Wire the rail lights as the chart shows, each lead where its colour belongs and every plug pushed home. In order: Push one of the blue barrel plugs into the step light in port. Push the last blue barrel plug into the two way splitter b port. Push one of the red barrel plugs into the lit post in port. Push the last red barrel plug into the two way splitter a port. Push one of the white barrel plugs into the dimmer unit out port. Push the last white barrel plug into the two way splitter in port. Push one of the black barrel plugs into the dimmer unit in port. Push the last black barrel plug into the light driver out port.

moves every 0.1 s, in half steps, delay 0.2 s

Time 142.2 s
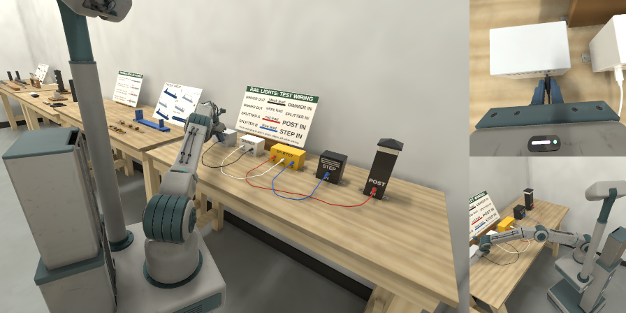C524 R487619572530587538578500438012e467567463

R511500515
hold
R505500510
R502500504
R500500502
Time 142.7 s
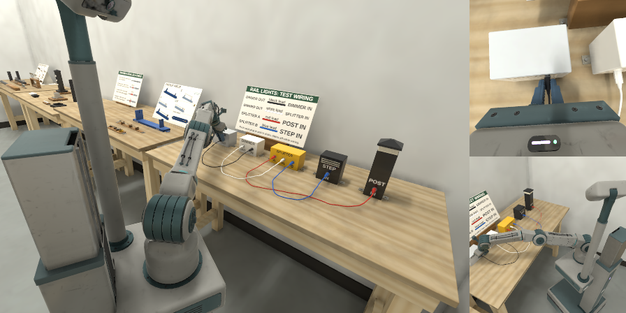C524 R488619573531588537578499437012e466572464

R498500498
hold
hold
R498500498
hold
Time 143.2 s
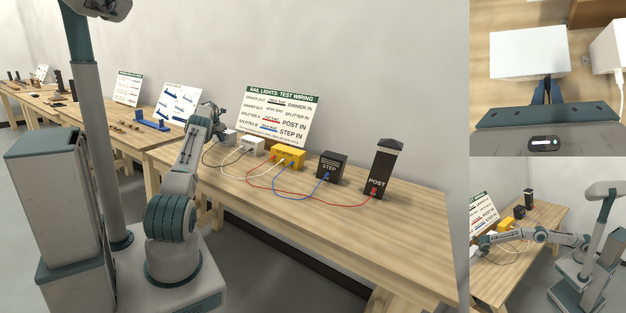C524 R488619573531586539578500438012e467566462

hold
R498500498500500500521
hold
R500500498
hold
R500488496
R491470488
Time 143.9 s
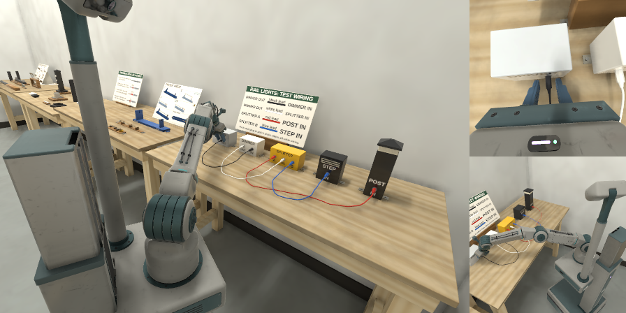C524 R487619573531586539578500438033e467566462

R483450477
R472436464
R463428450500500500538e497412454
R457426442
R454428441
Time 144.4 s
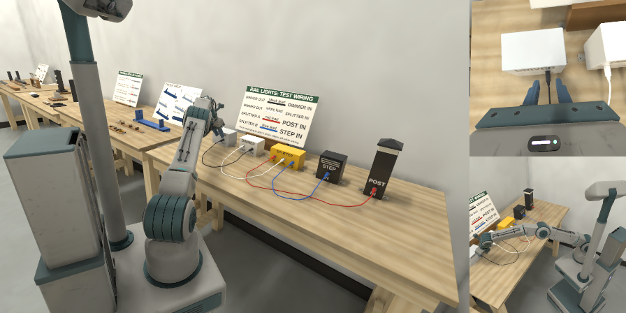C524 R482608567532586539578500438037e466550455

R453430441
R459438446
R467448456
R478468471
R489486487
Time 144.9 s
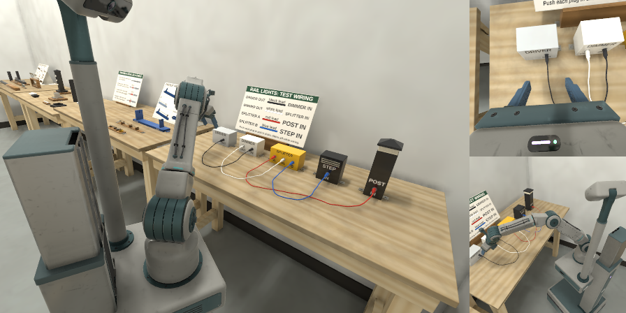C524 R471589552532586540578500438071e462532441

hold
hold
hold
hold
hold
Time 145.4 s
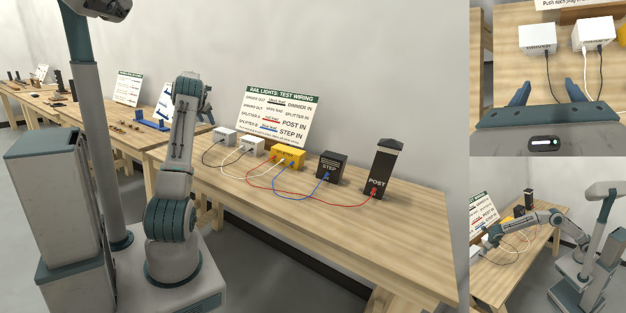C524 R468586550531586539578500438071e462530439

hold
hold
hold
hold
hold
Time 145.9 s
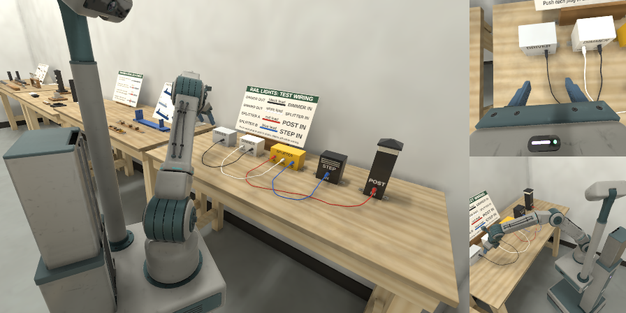C524 R469586550531586539578500438071e462530439

done
